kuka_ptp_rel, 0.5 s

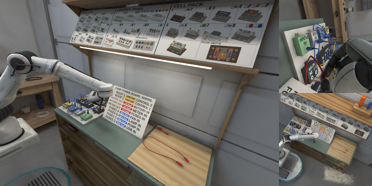R joints 46 32 85 -97 -111 37, 576 -261 155, 61 21 -76, -30 95 2, 0, tips 24 52 154, 27 79 157, 9 64 88, -15 61 79, -31 59 72. Torso joints 489. Base. Camera 2 -977 662, 77 49 -40, 56 -83 6

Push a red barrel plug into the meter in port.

PTP_REL {A1 -16.11, A2 6.05, A3 -19.33, A4 -16.47, A5 -15.30, A6 16.07}
GRIP(0.1)
